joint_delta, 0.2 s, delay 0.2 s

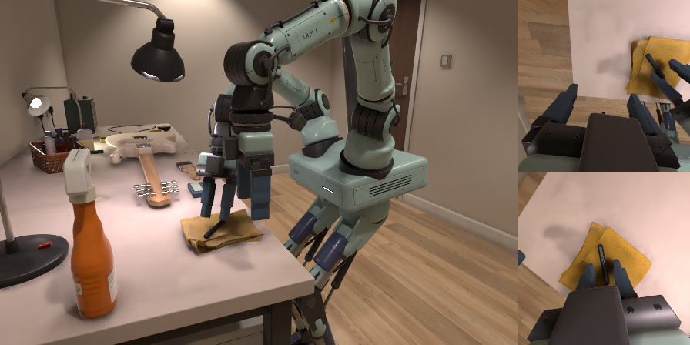R joints -40 65 8 60 -37 43 13, 413 280 47, 27 30 -92, 75 -67 0, 33. L joints 26 21 7 80 -20 64 -20, 379 413 116, 0 0 -100, -9 -100 0, 90. Torso joints 259. Camera 559 919 320, -34 -90 -27, -93 36 0

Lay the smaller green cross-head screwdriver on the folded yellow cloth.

R483316478749489445563543
